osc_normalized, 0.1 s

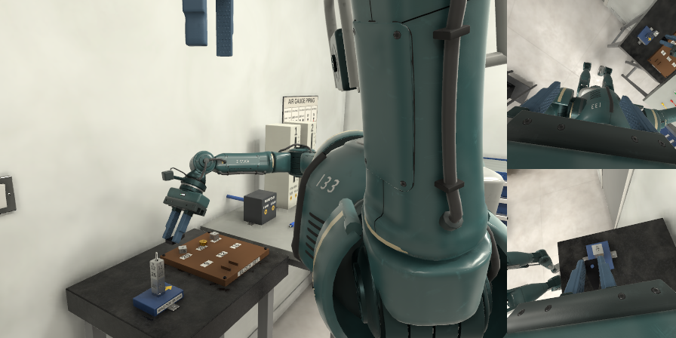R 479 -265 1020, 24 54 -81, 91 -41 0, 23. L 264 116 1442, 0 0 -100, 0 -100 0, 110. Base. Camera 153 531 1389, 14 -96 -22, -99 -15 1

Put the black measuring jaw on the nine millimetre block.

[0.036, 0.038, 0.000, 0.000, 0.000, 0.000, 1.00, 0.000, 0.000, 0.000, 0.000, 0.000, 0.000, -1.00, 0.000, 0.000, 0.000]
